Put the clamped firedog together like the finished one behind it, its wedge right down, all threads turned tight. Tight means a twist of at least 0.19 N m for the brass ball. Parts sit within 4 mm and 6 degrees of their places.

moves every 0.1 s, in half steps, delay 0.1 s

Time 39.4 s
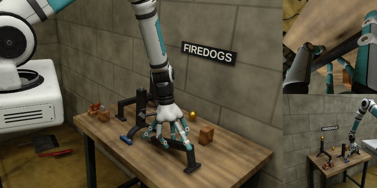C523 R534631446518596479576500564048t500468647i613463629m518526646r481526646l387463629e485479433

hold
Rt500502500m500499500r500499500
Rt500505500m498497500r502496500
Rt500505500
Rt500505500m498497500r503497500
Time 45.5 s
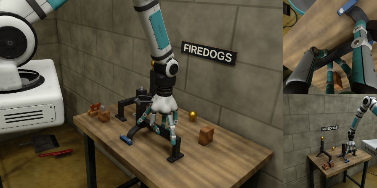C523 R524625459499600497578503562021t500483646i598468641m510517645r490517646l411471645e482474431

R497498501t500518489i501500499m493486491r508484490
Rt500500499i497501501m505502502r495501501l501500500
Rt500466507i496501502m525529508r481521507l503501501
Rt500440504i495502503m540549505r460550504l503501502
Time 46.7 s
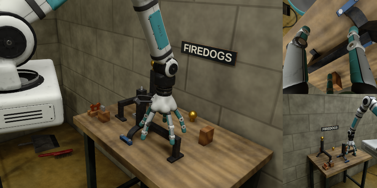C523 R524625459499600497578503562158t500410647i585472649m553573647r447572647l414472647e482474431

R505450503501504498500t500512500i490503498m494493500r505493500l509503500
R517442511504512498500t500509500i493502498m494492500r506492500l509503500
R532446524508520496500t500506500i493502499m494491500r506492500l510503500
R543460536512530493500t500505500i492503500m494491500r506492500l510503500
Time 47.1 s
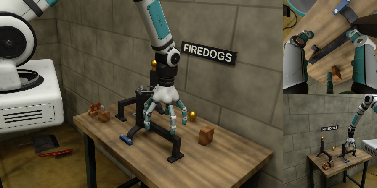C523 R527614461500600499582500558139t500424647i574476647m546563647r454563647l426476647e479469429

R548472544514534493500t500504500i491503500m494491500r506492500l510503500
R547474548516536494500t500505500i490503500m493491500r506492500l510503500
R541470551516536494500t500506500i489503500m493491500r506492500l510504500
R532468553518536495500t500507500i489504500m493491500r506492500l510504500
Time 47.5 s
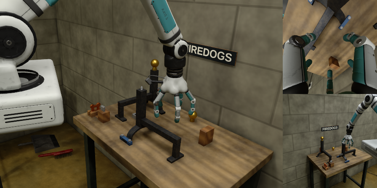C523 R537608472506599508594492534117t500430647i563479647m538552647r461553647l438480647e479468428

R523466556520536494500t500508500i489504500m493491500r506491500l511504500
R515464558522534495500t500508500i489504500m493491500r506491500l511503500
R504462563524532499500t500508500i489503500m493491500r507491500l511503500
R488460569526530500500t500508500i489503500m493490500r507491500l511503500
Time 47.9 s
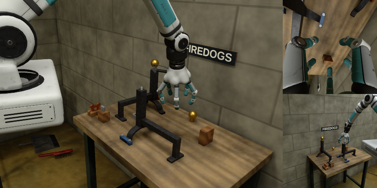C523 R542601485513597521599486507094t500440647i550484647m530541647r468543647l451484647e477468429

R473460571526528500500t500509500i489504500m493490500r507491500l511504500
R456464567523526501500t500510500i489504500m493490500r507490500l511504500
R443468561521522502500t500510500i489504500m493491500r507490500l511504500
R433474554521518502500t500511499i489504499m493491499r507490499l511504499
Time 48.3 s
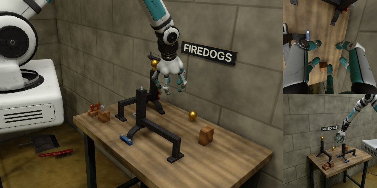C523 R535593501518592534598487484067t500452647i537488647m521530647r477532647l464488647e471464431

R426478547518516502500t500511499i489503499m497495499l506502499
R418486537513514502500t500511500i495502500m497495500r504495500l506502500
R412492528510510499500t500511500i496501500r503496500l504501500
R410498520507508497500t500508500i499500500m500499500r501499500l501500500
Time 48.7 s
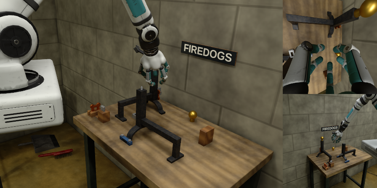C523 R519590511522588542595491471045t500465647i527491647m516523647r483524647l473491647e462459433

R409502514504508498500t500506498i489504496m493491496r507490496l511503496
R407504510504508498500t500501500i499500500m499499500r501499500l501500500
R406506508505506496500t500502501
R407510506505502496500t500507497i492502496m495493496r505493496l508503496
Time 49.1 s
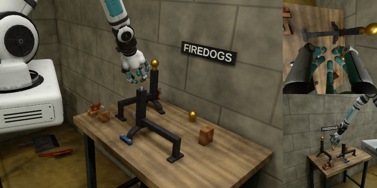C523 R499591515526586544593490465033t500472646i522493645m513518646r486519646l478493646e452456434

R407512506505500496500t500501500i502499501m501502501r499501501l498500501
R409512507506500494500t500500501m502503501l497499501
R407516506506500492500r496505502
R408522504503498488500
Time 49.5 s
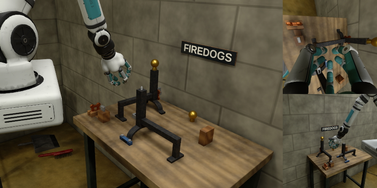C523 R479594516530583547592487464033t500474646i523492646m514519646r486519646l477493646e443454437

R412530502499500483500i501500500
R416538504496502481500
R418548504493502478500
R424554510492504476500
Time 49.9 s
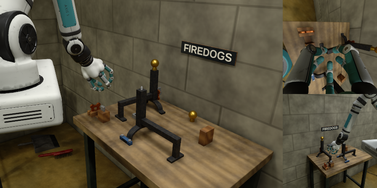C523 R459603518543578545589472463036t500474647i525492646m515521646r485521646l475492646e429460448

R429558513491506477500
R432560515492508480500
R439560517495508482500
R447558515495508485500
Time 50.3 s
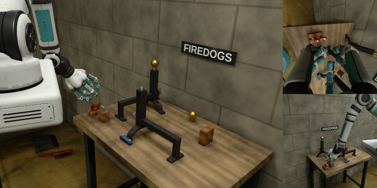C523 R445616522558573537581456461036t500474647i525492646m515521646r485521646l475492646e414475461

R461552512497506491500
R481546511497504493500
R499538512
R511528509
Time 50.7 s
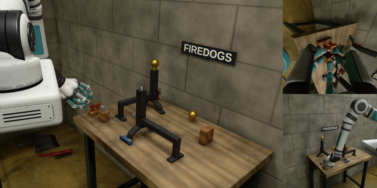C523 R439625524563570533577450459036t500474647i525492646m515521646r485521646l475492646e408485467

R511516505
R506504502
hold
hold
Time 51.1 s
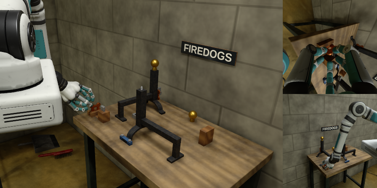C523 R441628525563570534577451459036t500474647i525492646m515521646r485521646l475492646e409489469

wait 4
R501498498
hold
hold
R508508503
R513518506
R514518507
R513512506
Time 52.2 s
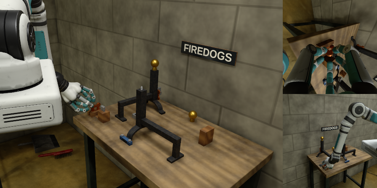C523 R443631526563570533577451459036t500474647i525492646m515521646r485521646l475492646e410492470

R512510503
R511510502
R506506502
R503500499
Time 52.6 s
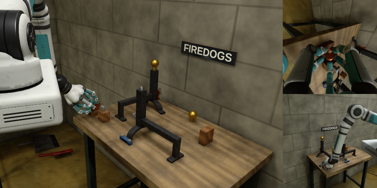C523 R445633528563570533577451459036t500474647i525492646m515521646r485521646l475492646e411494471

hold
Rt500502500i499500500m499499500r501499500l500500501
Rt500506500i496501500m497496500r503496500l503501501
hold
Rt500506500i496502500m497496500r503496500l505501500
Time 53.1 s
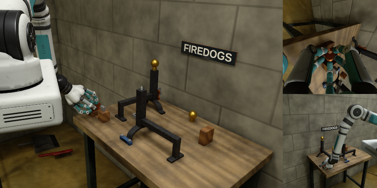C523 R445633528563570534577451459033t500477647i524492646m514520647r485520646l477493646e411494471

Rt500506500i496502500m497496500r503496500l505501500
Rt500506500i496502500m497496500r503496500l505502500
Rt500506500i495501500m497496500r503496500l505502500
Rt500506500i495501500m497495500r503496500l501500500
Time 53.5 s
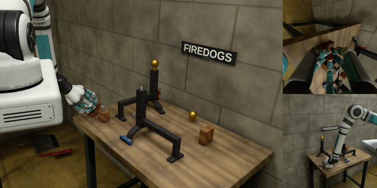C523 R445633528563570534577451459019t500484647i519494647m511515647r489515647l482494647e411494471

Rt500506499i495501500m500499499r503496500
Rt500501499i495502500r503496500
Ri495502500r503495500
Ri495502500r503495500
